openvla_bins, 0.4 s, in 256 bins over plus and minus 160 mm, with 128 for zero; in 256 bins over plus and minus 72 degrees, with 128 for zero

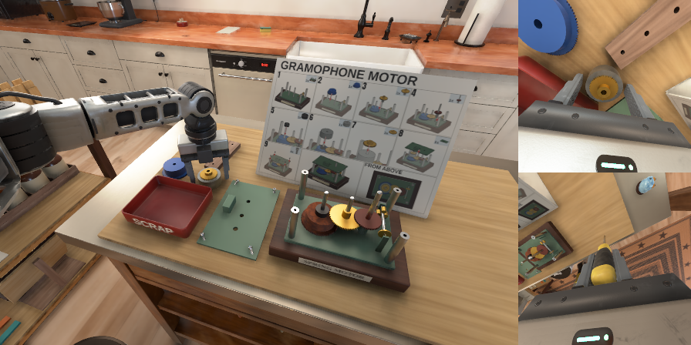R 461 2 195, 2 75 67, 84 35 -41, 29. L -129 9 631, 0 76 65, 98 -15 16, 76. Base. Head 18 41. Camera 455, 0 -75 -66

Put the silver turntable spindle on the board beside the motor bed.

128 128 128 128 128 128 44 142 87 82 128 124 124 164 128 128 128 128 128
